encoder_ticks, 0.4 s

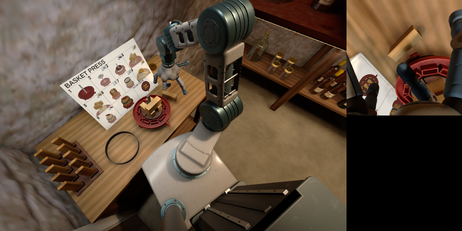R joints 65 -71 12 122 0 46 -118, 449 -121 113, 0 0 -100, -55 84 0, 105, tips 0 -127 136, 97 0 156, 0 -3 137, -87 0 159. Torso joints 585. Base. Camera -5 129 738, 40 -25 -88, -52 -85 0
2792,1243,2183,3433,2048,2575,705,105,0,-127,136,97,0,156,0,-3,137,-87,0,159,585,0,0,2048

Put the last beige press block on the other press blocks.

2818,1213,2247,3434,2048,2510,709,90,0,-126,136,90,0,158,0,-18,118,-77,0,159,585,0,0,2048
